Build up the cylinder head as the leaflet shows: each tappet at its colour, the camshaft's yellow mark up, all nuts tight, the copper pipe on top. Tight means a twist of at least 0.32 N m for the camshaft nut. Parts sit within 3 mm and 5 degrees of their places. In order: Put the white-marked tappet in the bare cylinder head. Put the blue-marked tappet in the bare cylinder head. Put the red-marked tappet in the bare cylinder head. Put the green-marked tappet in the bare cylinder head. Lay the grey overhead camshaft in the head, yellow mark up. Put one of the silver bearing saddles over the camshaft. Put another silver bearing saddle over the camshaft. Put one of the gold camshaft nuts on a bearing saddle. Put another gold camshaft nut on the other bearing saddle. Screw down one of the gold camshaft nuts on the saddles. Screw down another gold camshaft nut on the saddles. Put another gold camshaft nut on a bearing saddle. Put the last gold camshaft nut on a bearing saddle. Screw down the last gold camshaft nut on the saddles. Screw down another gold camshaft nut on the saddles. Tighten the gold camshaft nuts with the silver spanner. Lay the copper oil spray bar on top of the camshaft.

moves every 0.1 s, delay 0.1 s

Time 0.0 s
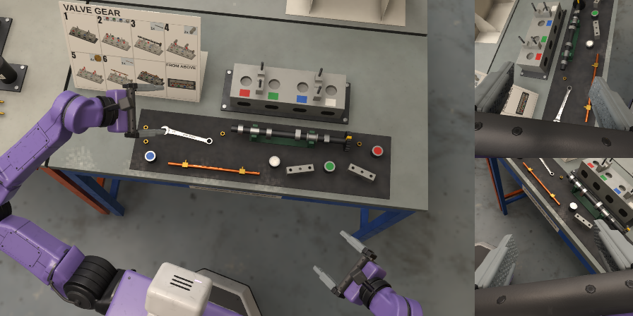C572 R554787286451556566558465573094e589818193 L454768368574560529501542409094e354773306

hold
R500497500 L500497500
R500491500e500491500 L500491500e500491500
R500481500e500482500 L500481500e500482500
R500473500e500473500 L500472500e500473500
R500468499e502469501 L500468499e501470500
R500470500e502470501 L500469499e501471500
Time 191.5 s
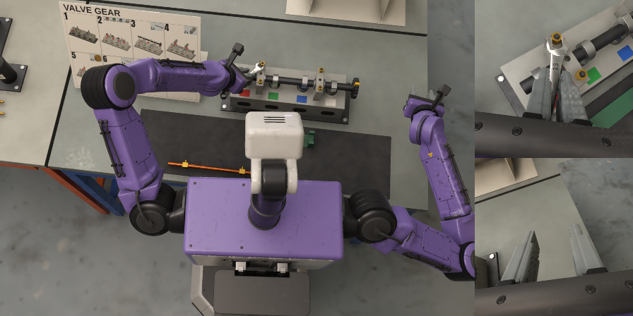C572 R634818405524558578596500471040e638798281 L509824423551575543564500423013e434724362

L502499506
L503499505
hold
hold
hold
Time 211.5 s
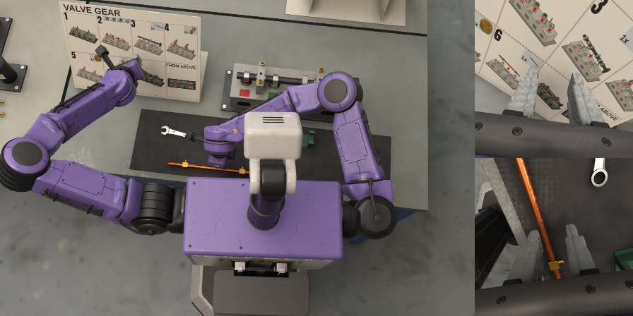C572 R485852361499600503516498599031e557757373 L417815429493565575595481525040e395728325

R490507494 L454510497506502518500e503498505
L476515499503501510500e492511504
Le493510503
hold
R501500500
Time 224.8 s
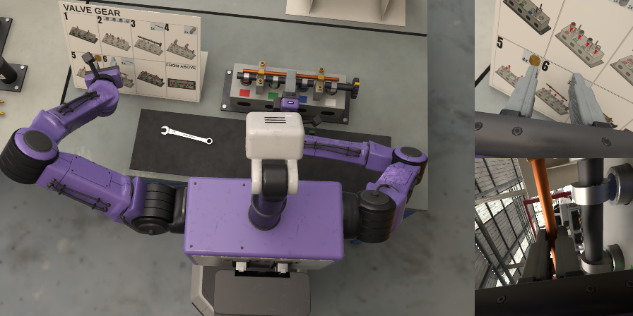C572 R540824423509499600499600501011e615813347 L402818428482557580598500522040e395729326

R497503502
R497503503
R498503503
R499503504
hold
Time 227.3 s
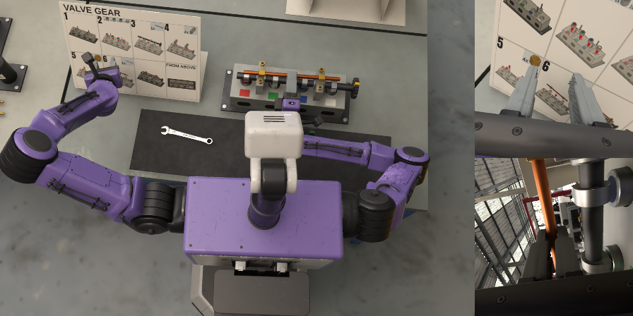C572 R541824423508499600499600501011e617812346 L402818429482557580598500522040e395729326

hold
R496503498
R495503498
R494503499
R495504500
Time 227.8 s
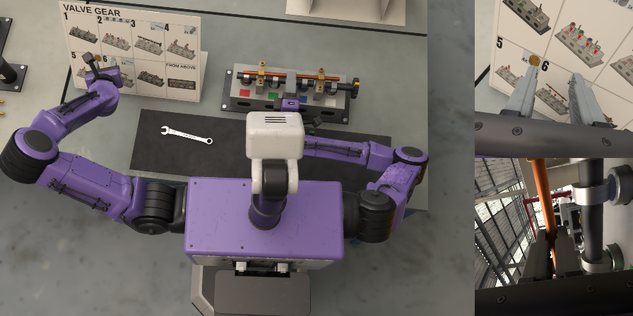C572 R540824423509500600499600500011e615813347 L402818429482557580598500522040e395729326

R495503501
R495503502
R496503503
R497503502
R499503502
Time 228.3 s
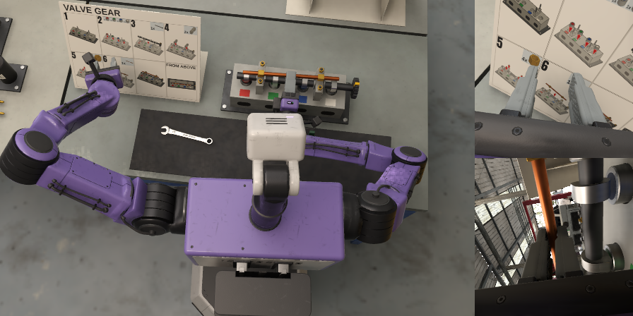C572 R540824423510500599499600500011e615813347 L402818428482557580598500522040e395729326

R501503501499501497500
R502503501499502497500
R504503500499503497500
R504503499499503497500
R504503499
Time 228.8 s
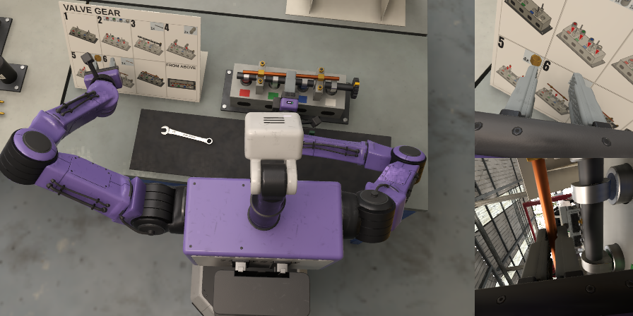C572 R540824423512500599499600500011e615813347 L401818428482557580598500522040e395729326

R504502499
R503503499499500497500 L502499500
R502503500499499498500
hold
R501503501
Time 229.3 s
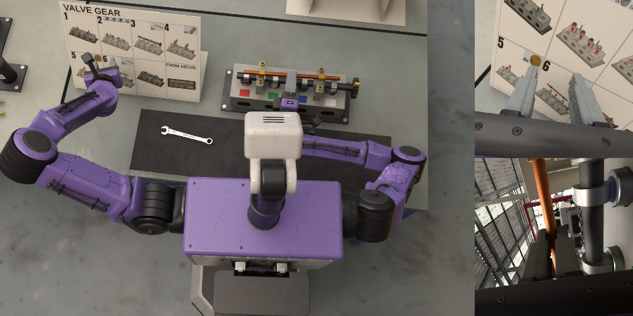C572 R541823423512500599499600500011e615813347 L402818428482557580598500522040e395729326

R501503502 L500500500
R501504503
R502503503
R503503503 L500501501
R503503504
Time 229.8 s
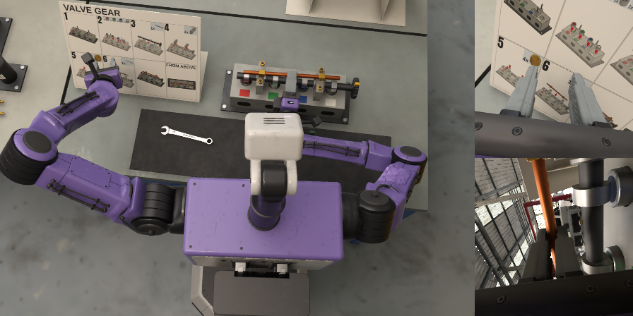C572 R541824423511500599499600500011e615813347 L402818428482557580598500522040e395729326

hold
R504503504
R505503504
R506503504
R507503504
R508503504
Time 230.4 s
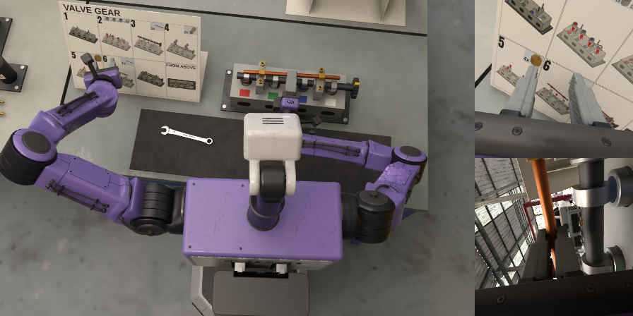C572 R541824423511500599499600500011e616812347 L401818428482557580598500522040e395729326

R509503504
R508504503
R506504502
R504504502
R502504501499501497500
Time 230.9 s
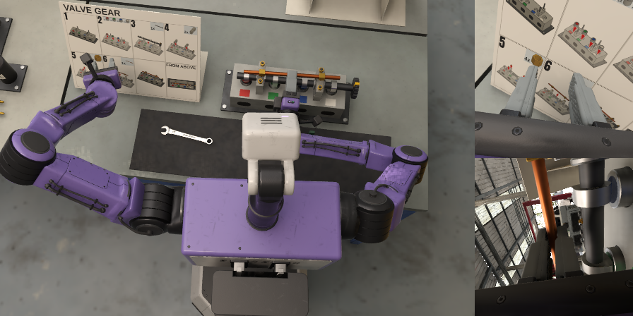C572 R541824423511500599499600500011e616812347 L401818428482557580598500522040e395729326

R500504501
R499504500499500497500
R498504500499498497500
R497504500
R497504500498497497500
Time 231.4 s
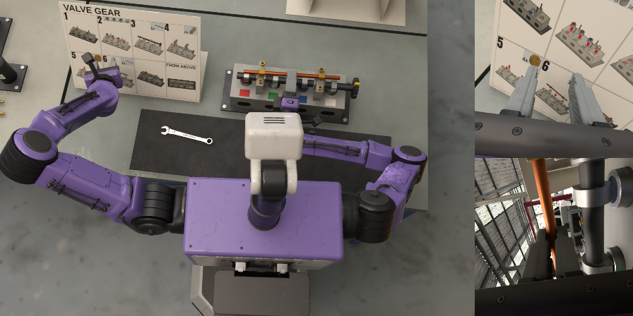C572 R541824423510499599499600501011e615812347 L402818428482557580598500522040e395729326

R498503500498499497500
L498501501
R499503499
hold
R501503498 L500500501
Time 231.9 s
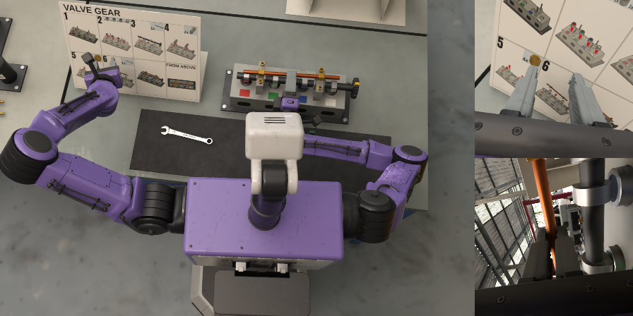C572 R541823423510500599500600500011e615812347 L401818428482557580598500522040e395729326

R501503497 L501500500
R502503497
R502503496
hold
R502504496
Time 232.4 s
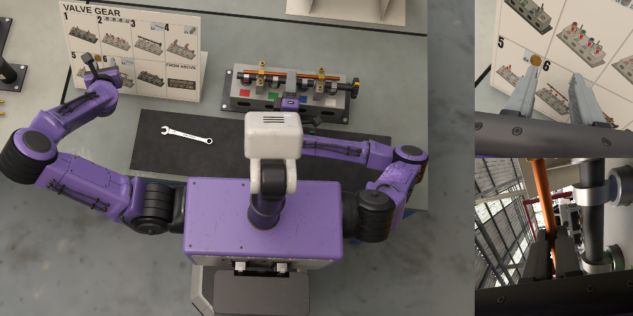C572 R541823423509500600500600500011e616812347 L401818428482557580598500522040e395729326

R503503496
R502503495
R501503494
R501503494
R501503494
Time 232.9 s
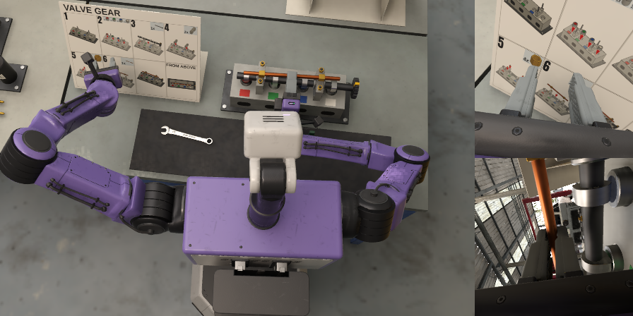C572 R541823422508500600500600501011e617812347 L401818429482557580598500522040e395729326

R500503495
R499503496
R499503498
R498504500
R497503500
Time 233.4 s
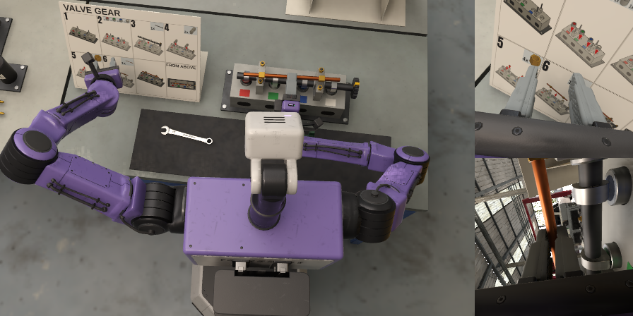C572 R541823421509500600500600500011e616812346 L402818428482557580598500522040e395729326

R496503501
R496503501
R496503502
R495503502
R495503503
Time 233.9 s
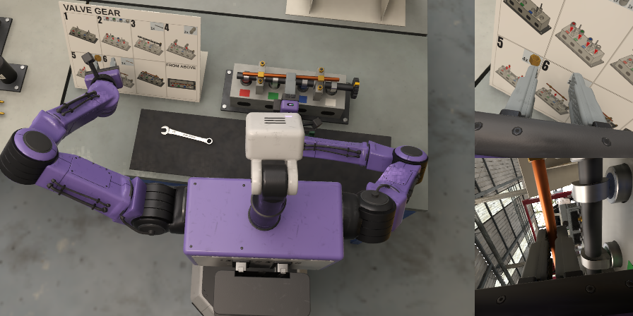C572 R540823421510500600500600500011e615812347 L402818428482557580598500522040e395729326

R494503504
hold
R495503503499500498500
R497503502499500498500
R500502501499502498500
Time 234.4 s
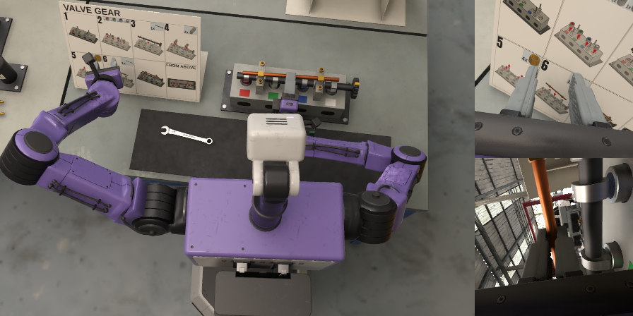C572 R540823422511500599499600500011e614813348 L402818428482557580598500522040e395729326

R502502500499504497500
R504502499
R504503498
R505503498499501498500
R505503498499499498500 L502499501
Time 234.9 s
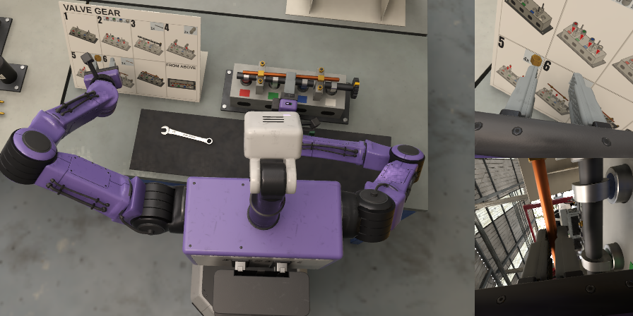C572 R540823422513500599500600500011e614813348 L401818428482557580598500522040e395729326

R504503499499497498500
R501503500499495498500
R501503501
R501503502
R501503501499499498500 L500500500
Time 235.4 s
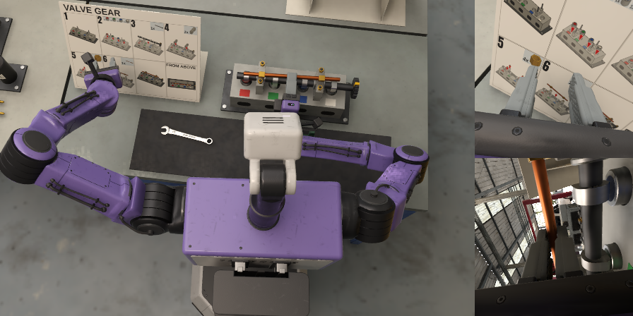C572 R541823422509500600500600500011e617811347 L402818428482557580598500522040e395729326

hold
R502503500499500498500
R502503500499501498500
hold
R501503501499502498500
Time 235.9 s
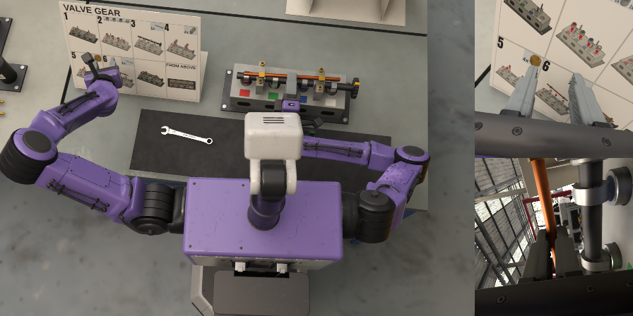C572 R541823421509500600499600500011e617811347 L402818429482557580598500522040e395729326

R501503503
R500504504 L500500500
R500503505
R500503506
R500503506
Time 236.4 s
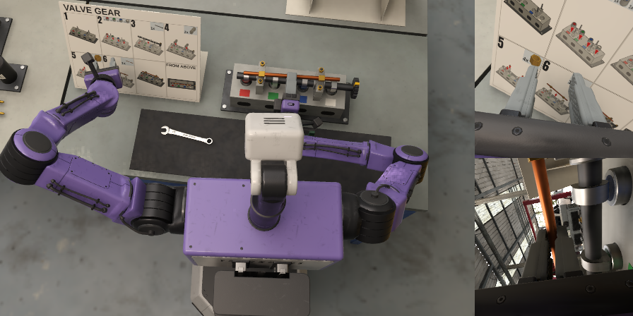C572 R541824422510500599499600500011e616812347 L402818428482557580598500522040e395729326

R501503506499500497500
R501503507
R501503508
R502504508
R503504508
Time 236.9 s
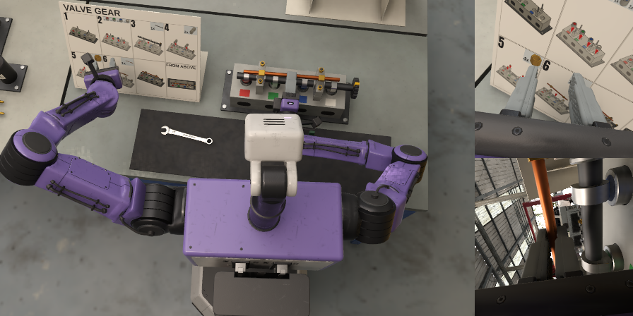C572 R541824423511501599501600499011e615812348 L401818428482557580598500522040e395729326

R501501503
R501500501500501498500
R501501500499502496500
R501503500498502494500
R501504500497501492500
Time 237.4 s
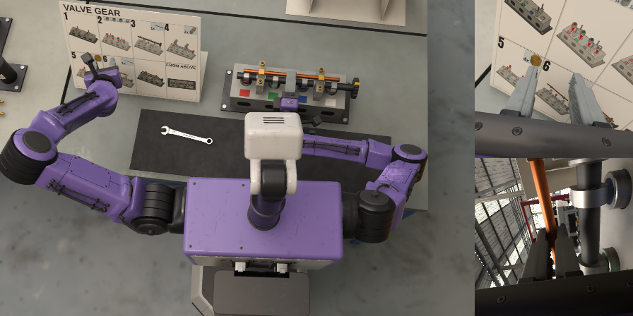C572 R541824423512501599504600498011e615812348 L402818428482557580598500522040e395729326

R502506501496500491500
R502507500496500491500
R502507500496499492500
hold
R501504500
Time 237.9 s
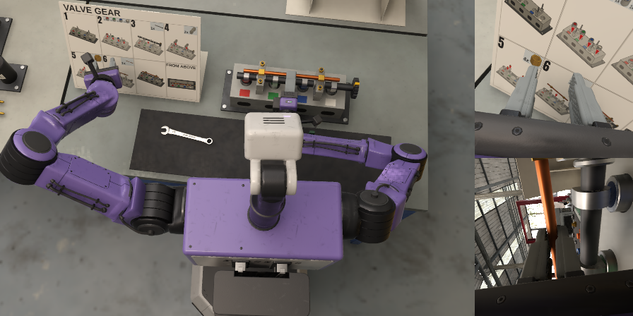C572 R541825423511503599509600496013e615811348 L401818428482557580598500522040e395729326

R501504500497500496500
R501505500
hold
hold
R501498500
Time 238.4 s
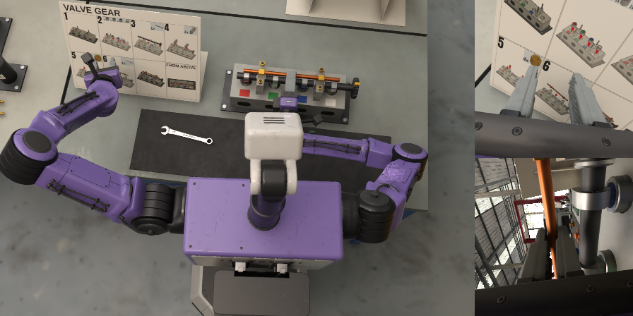C572 R541825423511504599509599495013e615811349 L402818428482557580598500522040e395729326

R501492500
R501491500
hold
hold
hold
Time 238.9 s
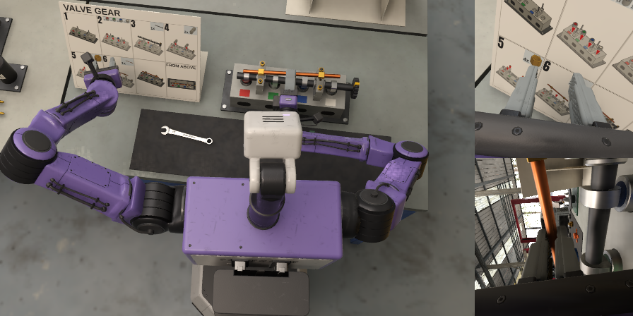C572 R540822424511505599512599493011e616810349 L401818429482557580598500522040e395729326

hold
R502500500501500500500
R502498500504500506500
R503497500506500511500
R503498501506500510500
R502501501
